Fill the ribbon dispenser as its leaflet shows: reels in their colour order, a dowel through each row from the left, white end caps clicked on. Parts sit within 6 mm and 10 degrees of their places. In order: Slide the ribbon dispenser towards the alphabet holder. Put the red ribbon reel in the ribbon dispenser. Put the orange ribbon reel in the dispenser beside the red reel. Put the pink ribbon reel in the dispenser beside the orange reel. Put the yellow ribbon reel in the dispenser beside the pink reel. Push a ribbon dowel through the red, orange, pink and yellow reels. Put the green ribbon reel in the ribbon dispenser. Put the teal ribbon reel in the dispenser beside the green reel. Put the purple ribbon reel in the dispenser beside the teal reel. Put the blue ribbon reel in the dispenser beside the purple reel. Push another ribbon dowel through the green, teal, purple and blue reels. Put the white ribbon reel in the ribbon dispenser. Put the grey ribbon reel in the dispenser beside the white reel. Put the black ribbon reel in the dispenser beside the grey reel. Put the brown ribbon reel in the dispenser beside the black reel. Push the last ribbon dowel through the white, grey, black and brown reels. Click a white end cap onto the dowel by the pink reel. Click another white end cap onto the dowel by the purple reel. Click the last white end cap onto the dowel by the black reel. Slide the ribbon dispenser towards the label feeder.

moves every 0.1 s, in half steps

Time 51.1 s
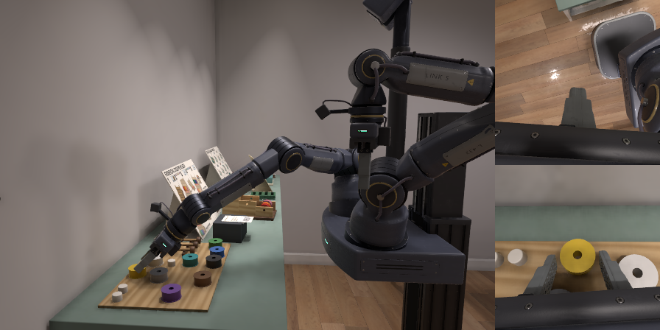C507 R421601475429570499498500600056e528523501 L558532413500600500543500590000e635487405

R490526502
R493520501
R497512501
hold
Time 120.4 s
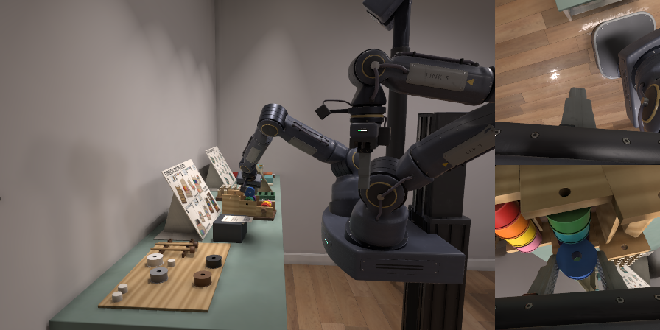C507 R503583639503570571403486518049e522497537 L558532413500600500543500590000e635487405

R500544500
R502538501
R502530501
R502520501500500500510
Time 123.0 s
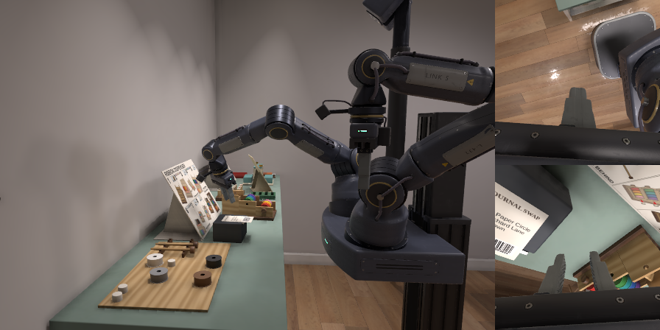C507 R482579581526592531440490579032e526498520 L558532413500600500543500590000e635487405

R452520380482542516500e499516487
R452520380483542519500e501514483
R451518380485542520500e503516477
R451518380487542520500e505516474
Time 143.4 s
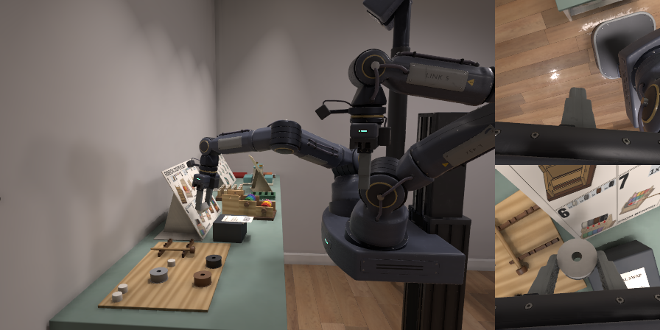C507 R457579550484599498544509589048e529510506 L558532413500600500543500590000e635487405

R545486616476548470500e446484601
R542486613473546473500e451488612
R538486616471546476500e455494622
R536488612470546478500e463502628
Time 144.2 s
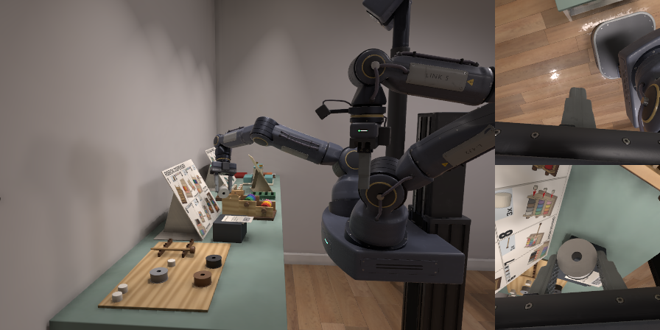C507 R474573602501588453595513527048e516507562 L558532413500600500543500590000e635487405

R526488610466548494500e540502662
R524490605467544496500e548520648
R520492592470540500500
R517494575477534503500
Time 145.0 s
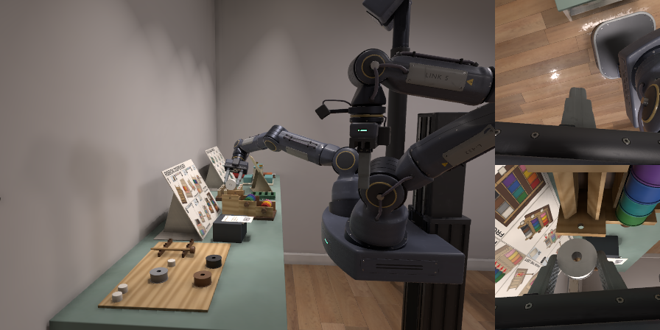C507 R480571630478570432598514483048e531515603 L558532414500600500543500590000e635487405

hold
hold
R503498499500502500500
R503506499
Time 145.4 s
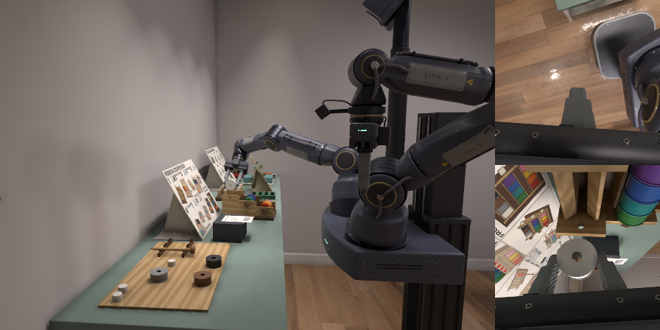C507 R480571630478570432597513482048e531515603 L558532414500600500543500590000e635487405

R503518499
R503532499
R503540499
R503542499502502501500
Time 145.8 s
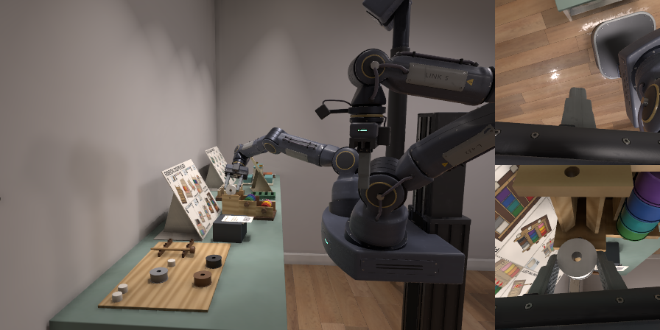C507 R480579630477570432597514482048e530518603 L558532414500600500543500590000e635487405

R501540498
R502534496
R501522498
R501514498500500500510
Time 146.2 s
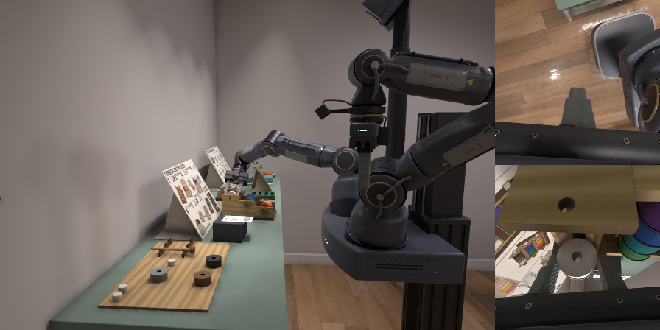C507 R480585629477570432597514481048e530521603 L558532414500600500543500590000e635487405

R501506498500500500508
R503500499
hold
hold
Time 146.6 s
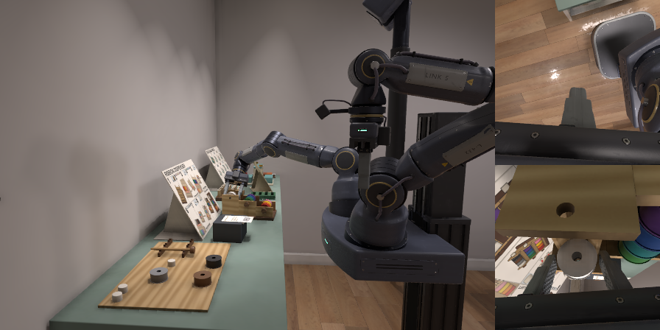C507 R480586629477570432597514481056e530522603 L558532414500600500543500590000e635487405

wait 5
R503498497
hold
hold
hold
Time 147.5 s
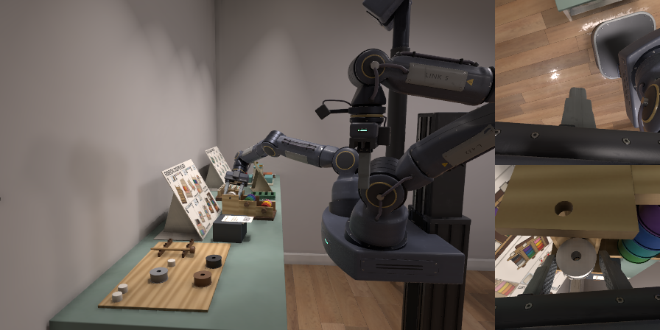C507 R480586629477570433597514481056e529521603 L558532414500600500543500590000e635487405

R504478502e498494495
R505454502500498500500
R507424499502496501500
R508408488506492501500e509432484
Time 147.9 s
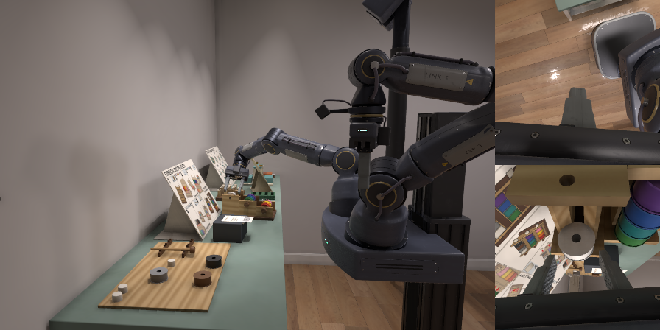C507 R481580630478570432597514482056e530517602 L558532414500600500543500590000e635487405

R499428447515480500500
R486462404527466499500
R478492381533460499500
R477510380534460502500
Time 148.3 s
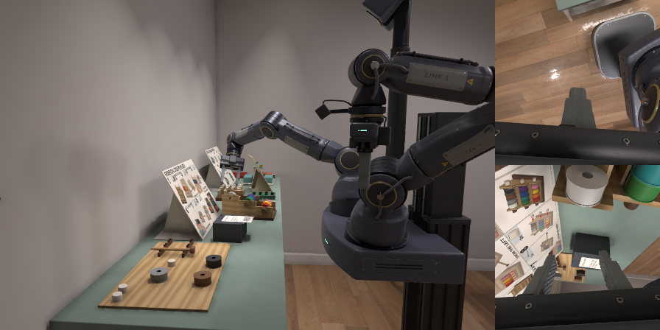C507 R478568612491582443599515506056e525499583 L558532414500600500543500590000e635487405

R478516383533462504500e481460369
R477518380532462506500e490468364
R475518379533460510500e501472369
R475518379532460512500e512478374
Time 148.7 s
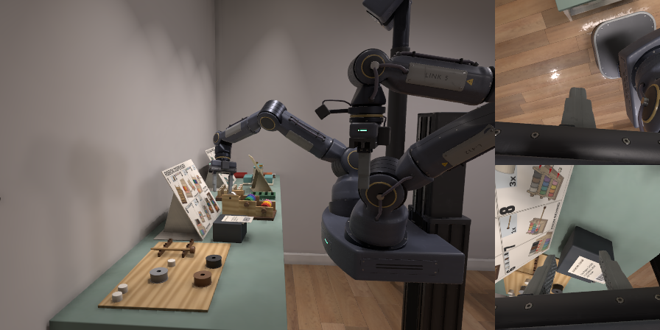C507 R472572586501593464591514538056e523491554 L558532413500600500543500590000e635487405

R478516383532464512500e520484380
R476518382530464516500e526492382
R475518379528462517500e532498387
R475518384527462518500e535504395
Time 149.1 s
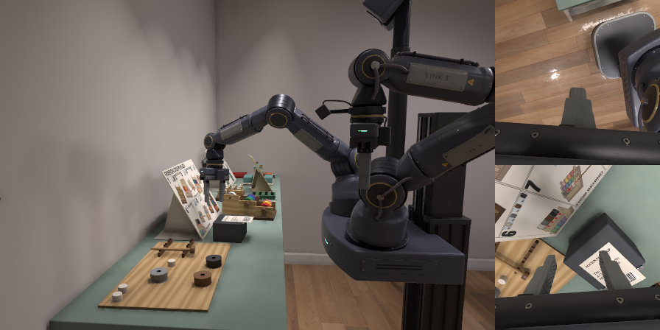C507 R467576563498599483578512562056e529489529 L558532413500600500543500590000e635487405

R473518379525462522500e542510396
R474518381524464524500
R475518379524464526500
R474518377520462529500
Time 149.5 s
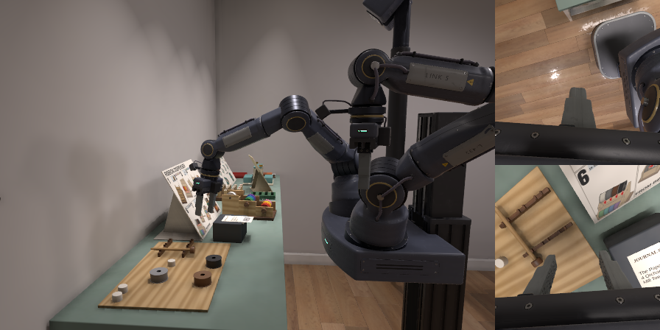C507 R460580537485599501555508583056e538492507 L558532413500600500543500590000e635487405

R473518379517462530500e547528424
R472518376517462531500e548536427
R473518379514464532500e543538438
R473518374511464533500
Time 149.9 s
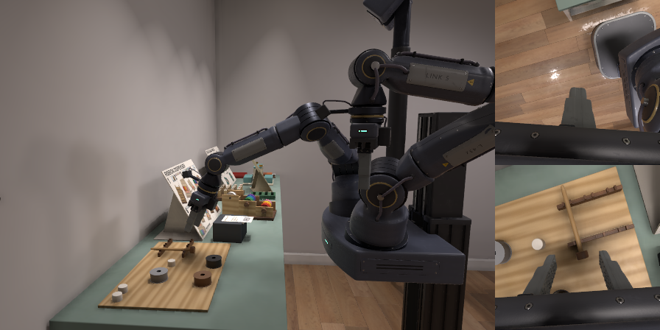C507 R453585506459591507524504597056e548500492 L558532413500600500543500590000e635487405

R470518375509464535500
R472518376506462536500
R476514391503468532500
R479512405501472527500
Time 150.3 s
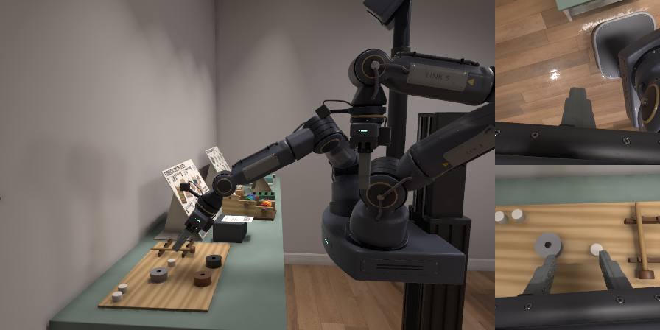C507 R446589479437578498497500600056e553508484 L558532413500600500543500590000e635487405

R484508434498480519500e500526489
R489504460499488513500e498518495
R495500482499494506500e498506499
hold
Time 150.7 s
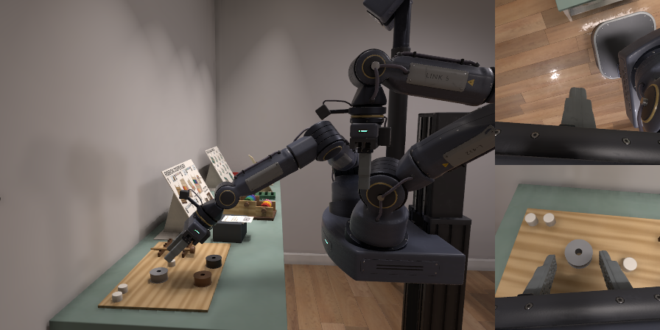C507 R444590469430571491487499599056e553512482 L558532413500600500543500590000e635487405

hold
hold
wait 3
R500500504
hold
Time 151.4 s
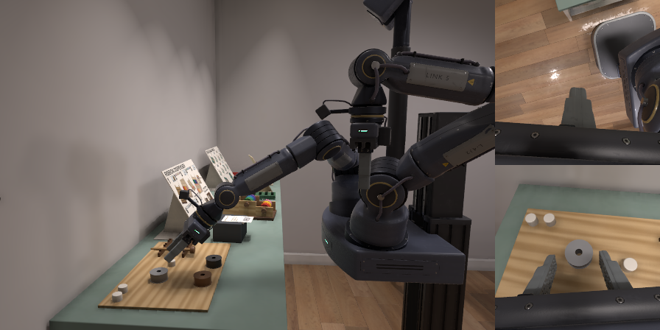C507 R443591469430571491487500599056e553511483 L558532413500600500543500590000e635487405

hold
hold
R497512501
R489528500499500502500
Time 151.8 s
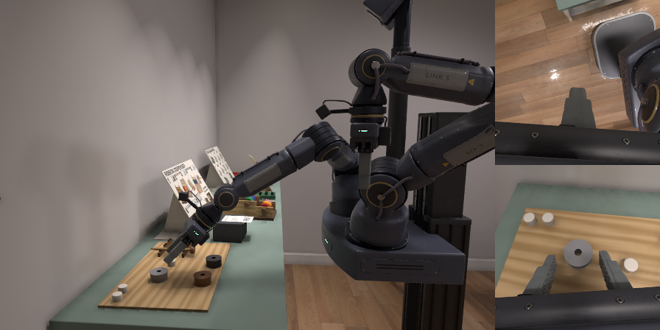C507 R443593469430571491487500599056e552512483 L558532413500600500543500590000e635487405

R483538499
R483542499
R484538502
R487530501
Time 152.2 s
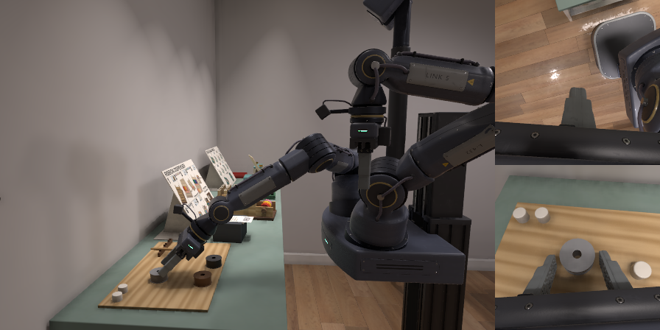C507 R439601469430570491487500599056e548520483 L558532413500600500543500590000e635487405

R489526500
R492522499
R497512501
hold
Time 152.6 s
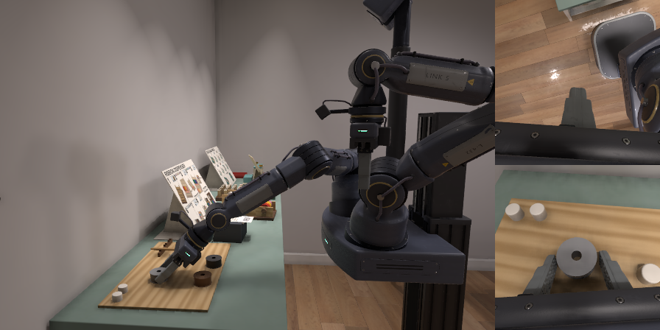C507 R437606468430570491487500599056e546525484 L558532413500600500543500590000e635487405

hold
R502498501498500499460
R501498503498500499460
R501498503500500500460
hold
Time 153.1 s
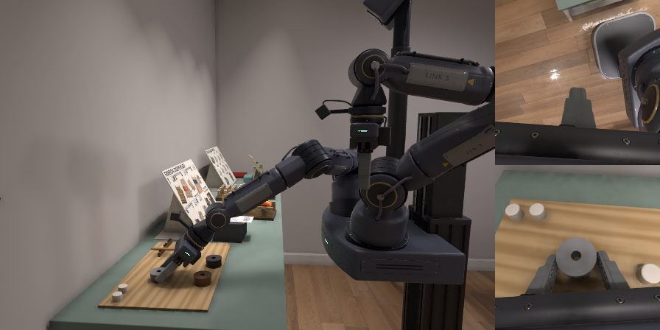C507 R437606469430571490487500599049e545525484 L558532413500600500543500590000e635487405

R502498501500500500490
R502498501500500500490
R501498503500500500490
hold
hold
R502498501
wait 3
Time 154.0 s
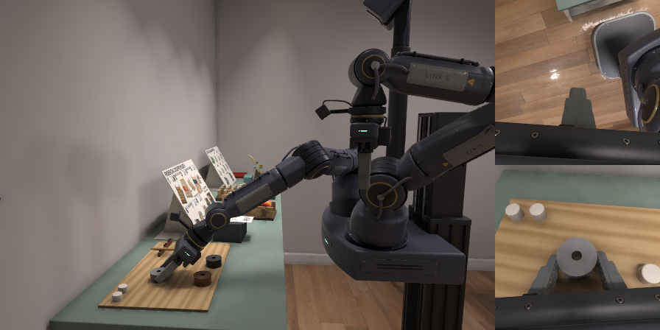C507 R437606468430571491487500599049e545525484 L558532413500600500543500590000e635487405

R502480501
R503456503
R506428516499504497500
R510414533499510493500e522448499
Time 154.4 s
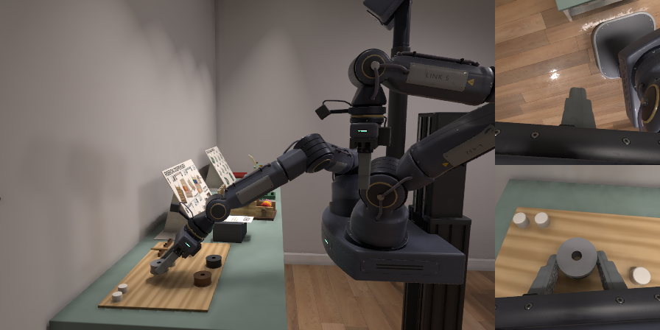C507 R437597470430571491488501599049e547519484 L558532413500600500543500590000e635487405

R518414563500518485500
R525424592500526476500
R529436611498530471500
R532450619495532467500
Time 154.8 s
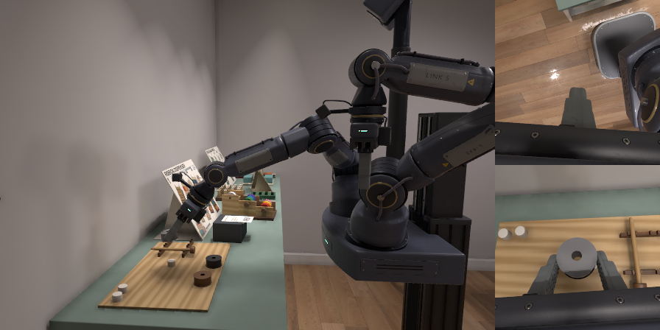C507 R442581487442581501505502600049e550505487 L558532413500600500543500590000e635487405

R533452622492534468500e483452538
R532454619491534470500e480460541
R532454621490534469500e471460551
R532460621487534470500e465462559
